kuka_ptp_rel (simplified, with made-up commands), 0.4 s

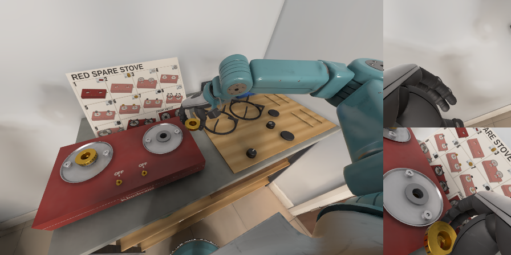R joints 107 58 -90 127 71 -64 44, 484 -164 954, 0 0 -100, 86 51 0, 50, tips 15 15 124, 25 79 125, 7 80 125. L joints 111 81 -84 92 74 -72 31, 544 522 1007, 0 0 -100, -95 -31 0, 22, tips 15 -28 124, 23 -65 125, 7 -65 125. Torso joints 221. Base. Head -23 46. Camera 179 -31 1276, 64 -27 -72, -39 -92 0

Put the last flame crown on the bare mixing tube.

R: PTP_REL {A1 0.15, A2 -16.43, A3 0.13, A4 -7.68, A5 -3.45, A6 -3.41, A7 8.83}
R: GRIP(35.1)
L: PTP_REL {A1 0.01, A2 0.04, A3 0.01, A4 0.15, A5 -0.05, A6 -0.05, A7 0.10}
L: GRIP(22.4)
